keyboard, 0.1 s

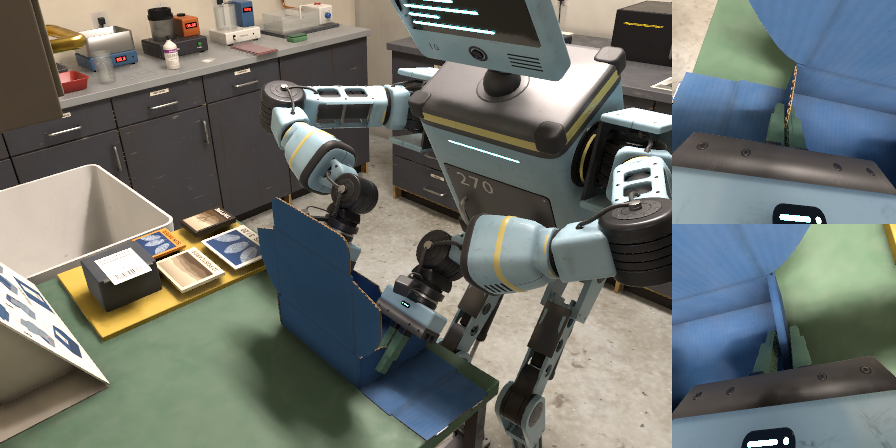R -82 668 944, -45 83 -34, -62 -1 79, 18. L 41 682 749, -54 72 -43, -61 1 79, 2. Base. Camera 1562, -2 48 88, 100 5 0

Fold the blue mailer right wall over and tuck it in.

R> f2 i1 z6 L> x2
